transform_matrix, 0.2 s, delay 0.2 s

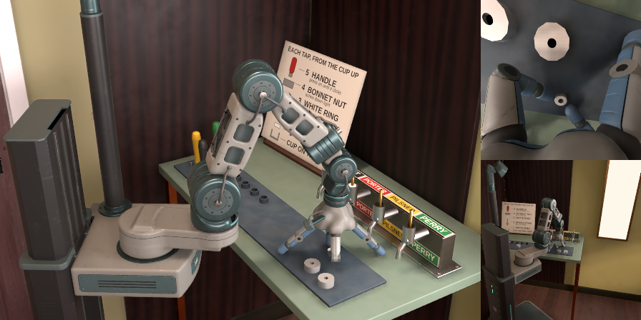R 505 60 -2, -3 0 -100, -4 100 0, 28, tips 0 -23 127, 125 0 138, 0 23 127, -125 0 137. Base. Camera 382 -1356 1011, -6 88 -46, 100 6 -2
matrix: -0.999 -0.040 -0.031 0.505 -0.040 0.999 -0.002 0.060 0.031 -0.001 -1.000 -0.002; gripper: 0.028; thumb: 0.000 -0.023 0.127; index: 0.125 0.000 0.138; middle: 0.000 0.023 0.127; ring: -0.125 0.000 0.137
base: 0.000 0.000 0.000

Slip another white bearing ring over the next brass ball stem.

matrix: -0.999 -0.040 -0.029 0.504 -0.040 0.999 -0.002 0.060 0.029 -0.001 -1.000 -0.007; index: 0.126 0.000 0.137; ring: -0.123 0.000 0.139
